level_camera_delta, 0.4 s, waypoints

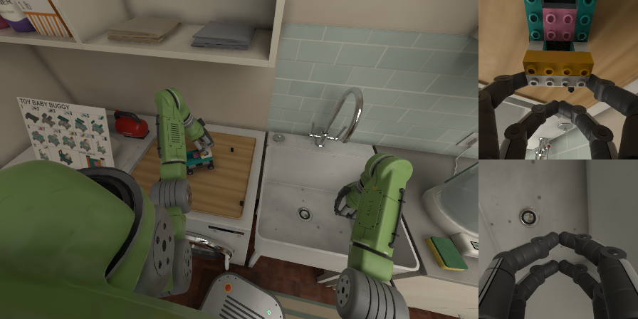R 389 617 269, 0 100 0, -31 0 -95, 0, tips 18 -5 146, 18 8 146, -18 7 146, -18 -6 146. L -130 557 541, 37 92 13, -33 0 94, 56, tips 18 35 146, 18 -37 146, -18 -4 146, -18 6 146. Base. Camera 684, 1 77 64, 100 -1 0

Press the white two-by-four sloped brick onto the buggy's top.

R500500502500500500500t500502499i500496499m500497498r500504498 L500506500499500499485t500468490i500546483m500539470r500462472 B500500500
